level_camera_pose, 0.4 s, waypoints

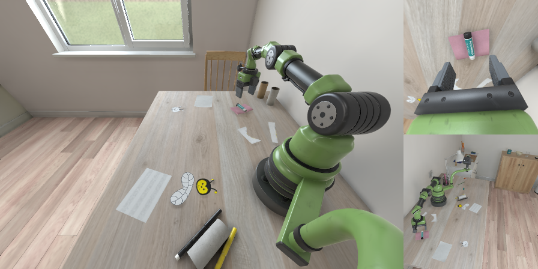R 225 314 660, 0 100 0, 90 0 44, 70. Camera 412, 0 68 74, 100 0 0
R556578415500600500590500544070

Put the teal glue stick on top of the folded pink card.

done
